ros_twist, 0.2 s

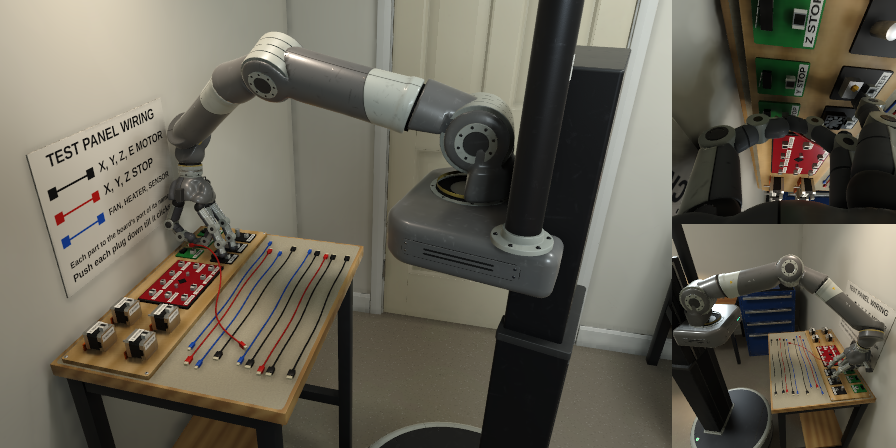R 743 31 37, -7 21 -98, -96 -27 1, 0, tips 0 -6 153, 30 96 176, 0 11 164, -30 94 176. Base. Camera -155 898 694, 43 -78 -45, -88 -48 -1

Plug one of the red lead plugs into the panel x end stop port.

twist: {linear: {x: -0.003, y: 0.005, z: -0.005}, angular: {x: 0.00, y: 0.00, z: 0.00}}
gripper: {position: 0.000}
thumb: {thumb_x: 0.000, thumb_y: 0.000, thumb_z: 0.000}
index: {index_x: 0.000, index_y: 0.000, index_z: 0.000}
middle: {middle_x: 0.000, middle_y: 0.000, middle_z: 0.000}
ring: {ring_x: 0.000, ring_y: 0.000, ring_z: 0.000}
cmd_vel: {linear: {x: 0.000, y: 0.000}, angular: {z: 0.00}}
